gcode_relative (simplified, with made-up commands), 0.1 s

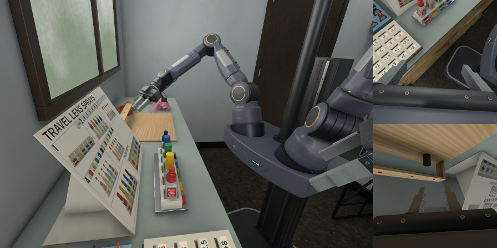R 545 -389 132, 74 33 -59, -41 91 0, 36. L 336 351 234, 27 -52 -81, -89 -46 0, 110. Base. Camera 678 508 410, -38 -85 -37, -92 39 6

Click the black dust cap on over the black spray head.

T1 G91 G1 X0.0 Y-3.4 Z-12.6 A0.2 B-0.4 C-1.6 S35.6
